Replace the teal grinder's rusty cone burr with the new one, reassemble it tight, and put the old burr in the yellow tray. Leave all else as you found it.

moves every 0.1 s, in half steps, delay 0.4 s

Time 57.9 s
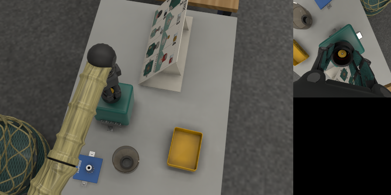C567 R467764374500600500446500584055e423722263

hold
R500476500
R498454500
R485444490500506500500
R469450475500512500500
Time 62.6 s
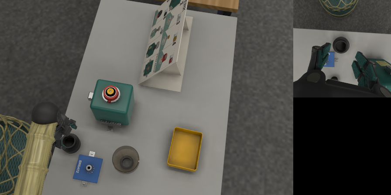C567 R424783336500600500545500589073e404727217

R569458563500544500500
R576478568500544500500e533482578
R580492571500544498500
R582500573500542498500
R580502573500542498500
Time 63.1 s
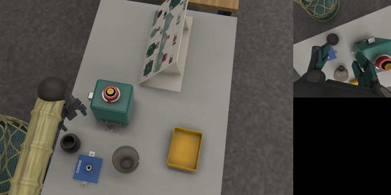C567 R436761347500600500577500564073e407712229

R578508571500542498500
R570520559500540498500
R554534547500534498500
R530546527501520496500
R511550510
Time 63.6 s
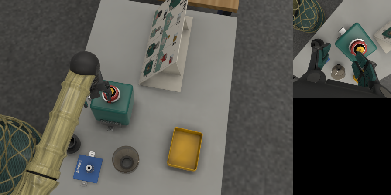C567 R458759366499600500596501529073e415708251

R500542498
R498526498502500498474e505520491
R498512500
R500504502500500500500
hold
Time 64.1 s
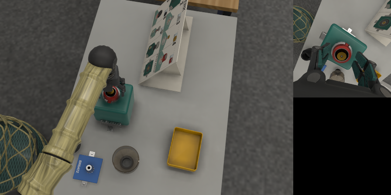C567 R467769374500600500600500509073e420710264

hold
R500500500
R500500500500500500492
hold
hold
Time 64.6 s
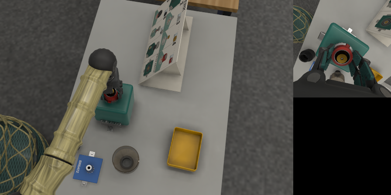C567 R467771374500600500600500509053e421713263

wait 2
R500482500
R500462500
R500440502
R499432506500504498500
R490440529500514500500
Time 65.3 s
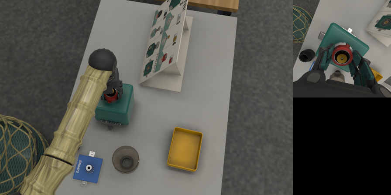C567 R467771374500600500600500509053e421713263

R477458557500524500500
R469478582498532500500
R463492594500536500500
R463496597500536500500
R463500597500536500500
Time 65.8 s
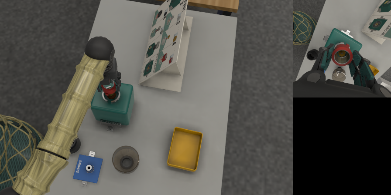C567 R466756378500600501600500502053e419706266

R461506597502536500500e499494583
R463516596502536498500
R467536586502536498500
R470556576500538500500
R476576561500538500500
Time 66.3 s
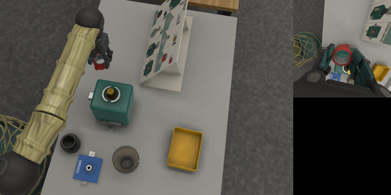C567 R457755403500600499595500469053e419699287

R483588548502536500500
R487596532502536500500
R490600523502536500500
R491602517502536500500
R494602511500536500500
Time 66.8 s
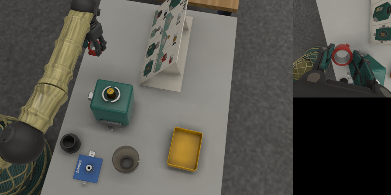C567 R449769423500600499579499438053e419702307

R497600506500534498500
R498592502500530498500
R498570500500518500500
R500548500
R500526500
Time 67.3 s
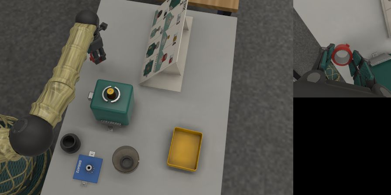C567 R447796429499600499554500416053e421711314

R500514498
hold
hold
hold
R500502500
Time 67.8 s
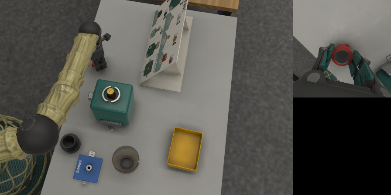C567 R447811429500600499544500410053e423719317

R500506500
R500510500
R500500500
hold
hold
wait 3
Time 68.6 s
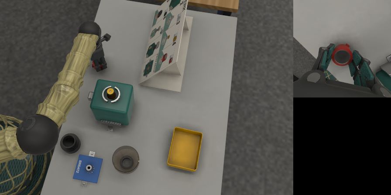C567 R447811429500600499544499410053e423719317

R500500500502500500521
hold
R500500500500500500500
hold
hold
hold
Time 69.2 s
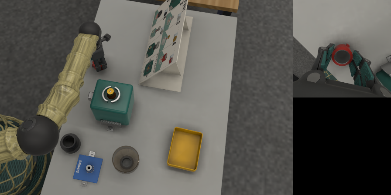C567 R447811429500600500544500410063e423719317

R500474500
R498448500500504500469
R498420498500526500500
R501402496500550500500
R503394492500560500500
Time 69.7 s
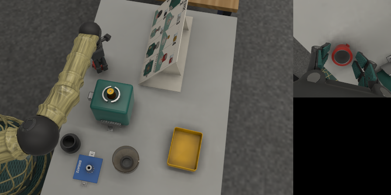C567 R447811429500600500544500410074e423719317

R504394486500562500500
R510396477500562502500
R513400468500560502500
R519406454500560500500
R521418441500562500500
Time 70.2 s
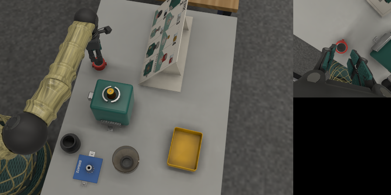C567 R447787428500600500510500400043e419705314

R528438423500562502500
R534460412500560502500
R537480404500560500500
R538492401500562500500
R538498399498562502500
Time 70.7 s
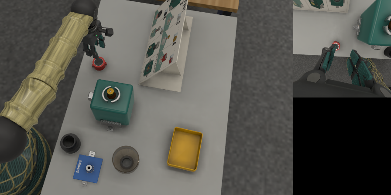C567 R452763416500600500454501411043e412688305

R538502401500560502500
R534508408500558500500
R531514416498552500500
R521526445498538500500
R510538473500524500500
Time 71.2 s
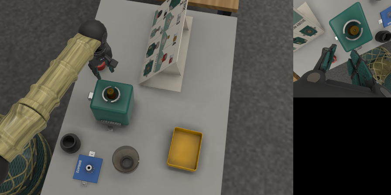C567 R461759389500600500413500451043e407679286

R503536492
R500522498498502500470
R500510500
R500502502500500500500
hold
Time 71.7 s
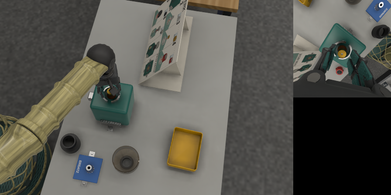C567 R467766374500600501401500485043e405677275

hold
hold
R500500500500456500500
R500500498500412500500
R500500498500392500500
R498500498500392500500
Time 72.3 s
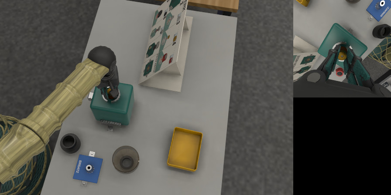C567 R467768374500600500401500486021e405677276

R498500498500392500500
R498500498500392500500
R498500498500392500500
R498500498500392500500
R498500498500392500500
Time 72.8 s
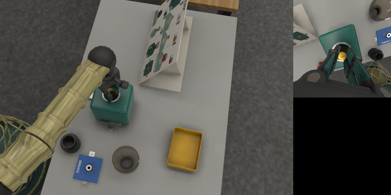C567 R467768374500600500435500424021e410686271

R498500498500392500500e517542484
R498500498500392500500
R498500498500392498500
R500500498500390498500
R500500498498390500500
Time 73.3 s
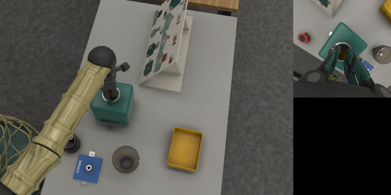C567 R467767374500600500528500404021e414696267

R500500498498392500490
R500500498498394500500e511534494
R500500498500392500500
R500500498500392500500
R500500498500394498500
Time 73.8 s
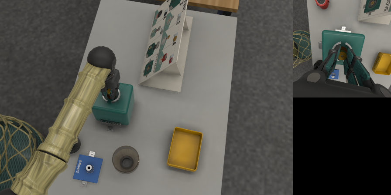C567 R467767374500600500596500473021e418705264

R500500498500396498500
R500500498498398498500
R500500498498396500500e508528499
R500500500498396500500
R500500498500398500500
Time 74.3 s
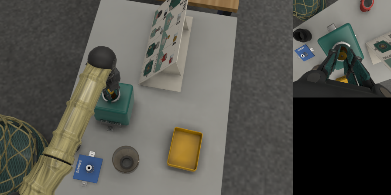C567 R467767374500600500575500566021e420713263

R500500498500398498500
R500500498500398498500
R500500498498424500500
R500500498498464500500
hold
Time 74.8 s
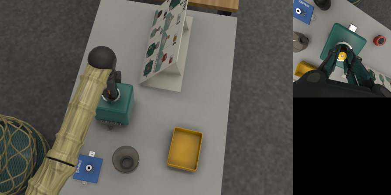C567 R467767374500600500490500599021e422719262

hold
R500500500500500500500
hold
hold
hold
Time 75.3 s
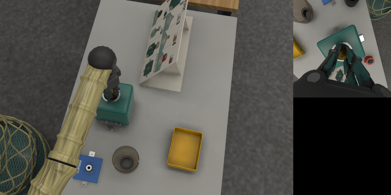C567 R467767374500600500440500580021e423722262

R500500500500500500500
hold
hold
hold
R500500500500502500514
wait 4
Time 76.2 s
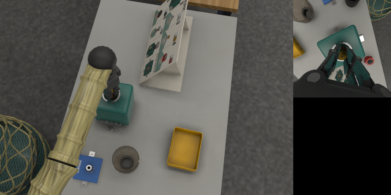C567 R467767374500600500439500579021e423722262

R500500502500530500500e490462500
R500500500500568500500
R498496500500590500500
R498500500500600500500
R500500500500606500500
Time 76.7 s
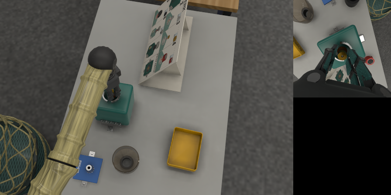C567 R467768374499600500442499581035e423722262

R500498500500608500500
R500498500502608500500
R500500500502608500500
R498500500500608502500
R498498502500606502500
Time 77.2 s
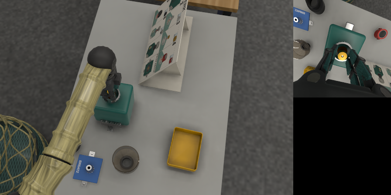C567 R467768374500600500526500597035e420712263

R500498500500606500500
R500498498502608500500
R498500500502608500500
R500500500500608500500
R500498500500608500500
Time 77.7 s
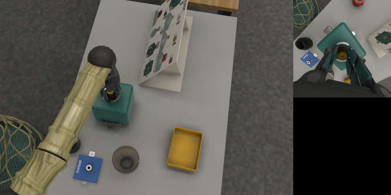C567 R467767374500600500595500531035e418704265

R500498502500608500500
R498498502500608500500
R500500500500606500500
R500498500500602500500
R500500500502598500500
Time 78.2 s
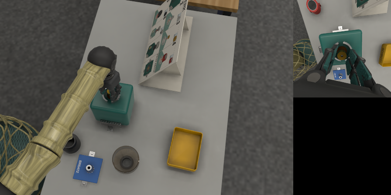C567 R467767374500600500577500436035e414694267

R500500502502594500500e486472514
R498498500500596500500
R500500500500602500500
R500500502500608500500
R500500502500608500500
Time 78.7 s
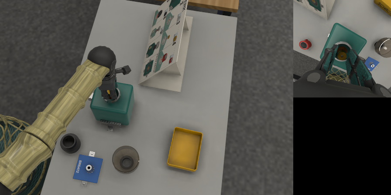C567 R467768374500600500492500400035e409684272

R500498500500606500500
R498498500500600500500
R498498500500564500500
hold
hold
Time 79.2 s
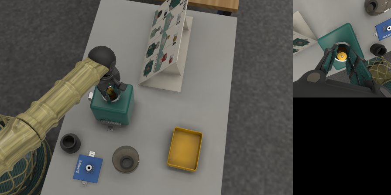C567 R467768374500600500413500450035e403674279

hold
R500498502500500500479
hold
hold
hold
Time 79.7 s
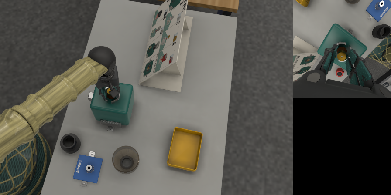C567 R467768374500600500401500486035e399668284

R498500500500492500500
R498500500500456500500
R498500500500416500490
R498500500500396500500
R498500500500392500500
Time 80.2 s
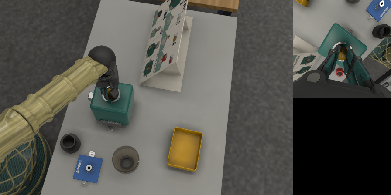C567 R467767374500600500401500485021e399668284

R498500500500390500500
R498500500500390500500
R498500500500392502500
R498500500500392502500
R498500500500392500500
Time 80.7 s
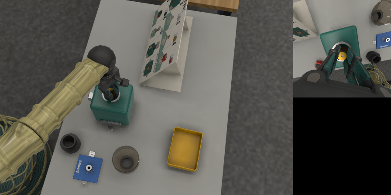C567 R467767374500600499442500418021e405677276

R498500498500390500500
R498500498500392500500
R498500498500392502500
R498500498500392502500
R498500500500392500500
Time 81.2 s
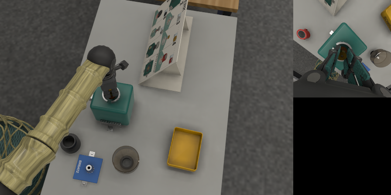C567 R467767374501600500538499407021e411688270

R500500500500392500500
R500500500500392500500
R500500500498392500500
R500500500498392500500
R500500500500392500500
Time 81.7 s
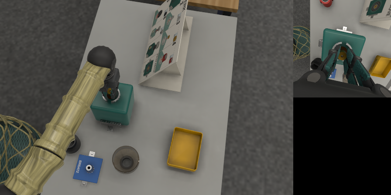C567 R467767374500600500598500482021e415698266

R500500500500392500500
R500500500500392498500
R500500500500392498500e511534496
R500500500500394500500
R500500500500398500500
